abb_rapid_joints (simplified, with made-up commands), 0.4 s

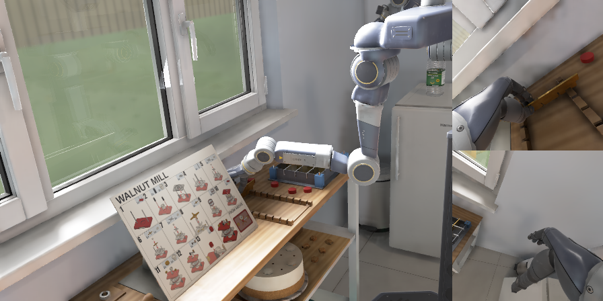R joints 74 84 -49 100 77 -96 18, 460 -374 422, 0 0 -100, 100 0 0, 96, tips 15 -12 123, 21 106 124, 4 106 125, -13 107 122, -28 104 102. L joints 8 11 25 87 13 -52 -24, 514 390 45, 16 4 -99, -96 -24 -17, 0, tips 15 -40 124, 24 -54 125, 7 -54 126, -10 -40 62, -21 -39 56. Torso joints 616. Base. Camera -590 1290 706, 74 -59 -33, -65 -75 -10
T_ROB_R: MoveAbsJ [74.5,84.4,-49.4,100.3,77.1,-96.2,18.4], v10, fine, tool0;
T_ROB_R: g_MoveTo 96.0;
T_ROB_R: Set_thumb [14.9,-12.0,123.1];
T_ROB_R: Set_index [21.1,105.6,124.2];
T_ROB_R: Set_middle [3.9,106.3,125.3];
T_ROB_R: Set_ring [-12.6,106.7,121.6];
T_ROB_R: Set_little [-28.1,104.4,102.2];
T_ROB_L: MoveAbsJ [7.6,10.7,25.5,86.6,12.9,-52.4,-24.0], v10, fine, tool0;
T_ROB_L: g_MoveTo 0.0;
T_ROB_L: Set_thumb [15.3,-40.2,124.1];
T_ROB_L: Set_index [23.8,-54.1,125.1];
T_ROB_L: Set_middle [6.9,-53.8,125.6];
T_ROB_L: Set_ring [-9.6,-40.2,62.1];
T_ROB_L: Set_little [-20.8,-39.3,56.2];
Set_torso [616.0];
Set_base [0.0,0.0,0.0];

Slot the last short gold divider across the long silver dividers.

T_ROB_L: MoveAbsJ [7.6,11.0,25.4,87.7,12.6,-53.6,-23.6], v20, fine, tool0;
T_ROB_L: Set_thumb [16.1,-50.0,120.5];
T_ROB_L: Set_index [22.9,-49.7,123.5];
T_ROB_L: Set_middle [6.2,-47.5,122.8];
T_ROB_L: Set_ring [-9.6,-40.2,58.6];
T_ROB_L: Set_little [-20.8,-39.9,53.0];
Set_base [-0.1,0.1,0.0];
